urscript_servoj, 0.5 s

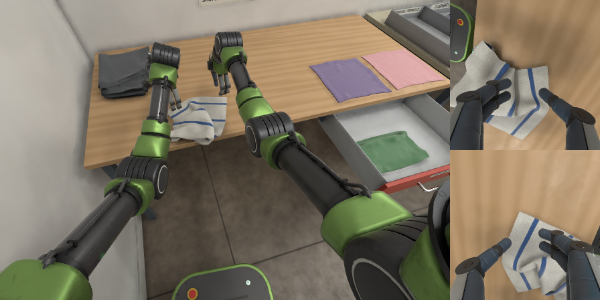R joints -7 58 47 7 -65 169, 830 -116 882, 2 0 -100, -95 -30 -2, 44, tips 0 -31 146, 12 30 147, -12 30 147. L joints -15 49 67 -21 -81 -150, 763 80 893, 0 0 -100, 95 31 0, 44, tips 0 31 146, 12 -30 147, -12 -30 147. Torso joints 477. Base. Head -10 55. Camera 108 -13 1472, 56 -10 -82, -17 -99 0
servoj([-0.1225, 1.0175, 0.8168, 0.1277, -1.1268, 2.9489]) # right
rq_move(167) # right
set_thumb([0.000, -0.031, 0.146]) # right
set_index([0.012, 0.030, 0.147]) # right
set_middle([-0.012, 0.030, 0.147]) # right
servoj([-0.2617, 0.8575, 1.1691, -0.3648, -1.4174, -2.6257]) # left
rq_move(166) # left
set_thumb([0.000, 0.031, 0.146]) # left
set_index([0.012, -0.030, 0.147]) # left
set_middle([-0.012, -0.030, 0.147]) # left
set_torso([0.477])
set_base([0.000, 0.000, 0.0000])
set_head([-0.1731, 0.9593])

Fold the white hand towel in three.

servoj([-0.1296, 1.0424, 0.6624, 0.1309, -1.0138, 2.9417]) # right
rq_move(166) # right
set_thumb([0.000, -0.031, 0.145]) # right
set_index([0.012, 0.029, 0.147]) # right
set_middle([-0.012, 0.029, 0.147]) # right
servoj([-0.2513, 0.9629, 0.8394, -0.4319, -1.2473, -2.4595]) # left
set_thumb([0.000, 0.031, 0.145]) # left
set_middle([-0.012, -0.030, 0.146]) # left
set_base([0.000, 0.000, 0.0001])
set_head([-0.1725, 0.9614])
